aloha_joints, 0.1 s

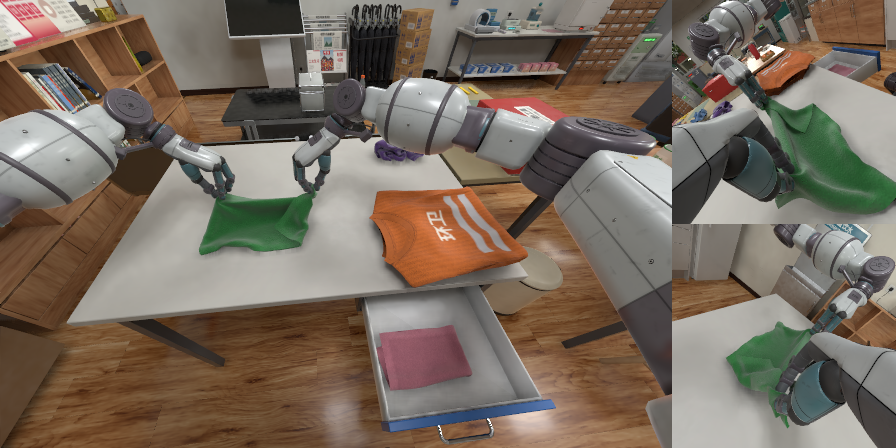R joints 112 31 -85 82 115 -66 -58, 765 7 915, 0 3 -100, -19 98 3, 0, tips 23 50 152, 30 72 154, 6 65 156. L joints 98 53 -65 83 112 -80 -66, 762 285 915, -1 -4 -100, 2 100 -4, 0, tips 21 -45 154, 30 -66 156, 5 -65 154. Torso joints 402. Base. Head -6 49. Camera 225 -8 1350, 66 -6 -75, -10 -100 0
[1.709, 0.919, -1.130, 1.440, 1.950, -1.388, -1.158, 0.00, 0.021, -0.045, 0.154, 0.030, -0.066, 0.156, 0.005, -0.065, 0.154, 1.946, 0.546, -1.492, 1.438, 2.004, -1.144, -1.004, 0.00, 0.023, 0.050, 0.152, 0.030, 0.072, 0.154, 0.006, 0.065, 0.156, 0.402, 0.000, 0.000, 0.000, -0.098, 0.851]

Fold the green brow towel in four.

[1.711, 0.878, -1.144, 1.372, 1.928, -1.394, -1.204, 0.00, 0.025, -0.077, 0.141, 0.029, -0.043, 0.146, 0.007, -0.056, 0.150, 1.933, 0.520, -1.501, 1.380, 1.990, -1.130, -1.016, 0.00, 0.024, 0.074, 0.143, 0.029, 0.059, 0.149, 0.007, 0.053, 0.150, 0.402, 0.000, 0.000, 0.000, -0.099, 0.852]
